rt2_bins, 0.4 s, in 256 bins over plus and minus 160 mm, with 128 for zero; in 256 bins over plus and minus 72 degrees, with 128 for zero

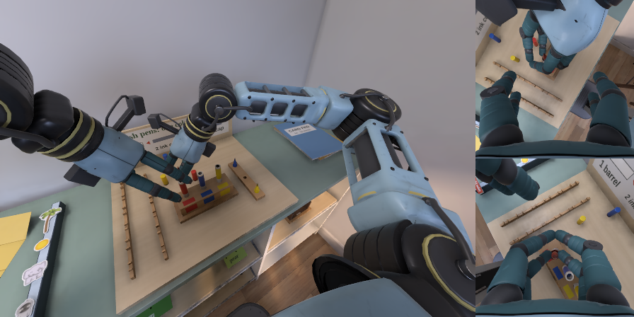R 455 -52 174, 28 50 -82, 87 -50 -1, 0, tips 19 -6 130, 19 7 130, -19 12 131, -19 -12 131. L 395 -17 232, 23 -39 -89, -87 -50 0, 112, tips 18 65 131, 19 -65 131, -19 -65 131, -19 65 131. Base. Camera 126 -43 471, 64 -38 -67, -51 -86 0

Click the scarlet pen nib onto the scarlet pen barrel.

0 125 123 128 128 128 128 255 128 128 128 128 128 128 128 128 128 128 128 128 128 128 128 128 128 128 0 128 128 128 128 128 128 128 128 128 128 128 128 128 128 128
